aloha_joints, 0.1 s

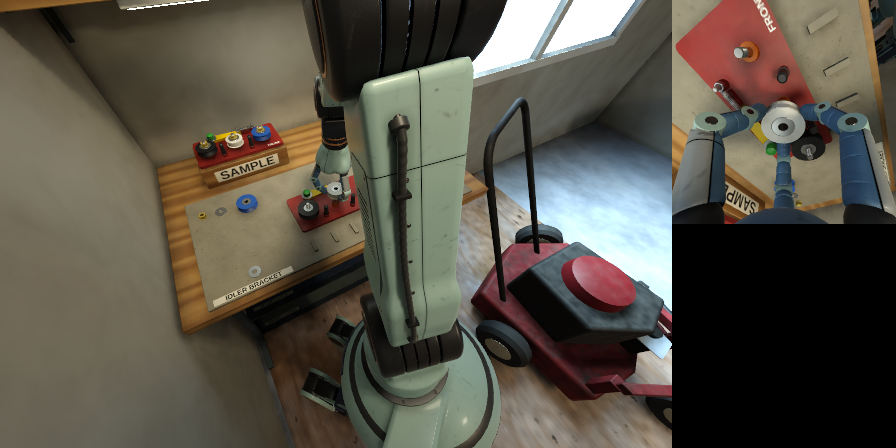R joints 52 4 121 11 48 -142, 225 -292 81, 0 -1 -100, 10 100 -1, 43, tips 0 -30 146, 25 15 146, -26 14 145. Torso joints 193. Base. Camera 10 144 574, 27 -54 -80, -90 -44 0
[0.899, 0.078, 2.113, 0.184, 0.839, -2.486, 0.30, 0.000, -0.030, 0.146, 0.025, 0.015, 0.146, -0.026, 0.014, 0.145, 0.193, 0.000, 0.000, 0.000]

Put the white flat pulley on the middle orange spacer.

[0.898, 0.084, 2.118, 0.186, 0.829, -2.487, 0.20, 0.000, -0.010, 0.138, 0.002, -0.001, 0.133, -0.001, 0.001, 0.134, 0.193, 0.000, 0.000, 0.000]
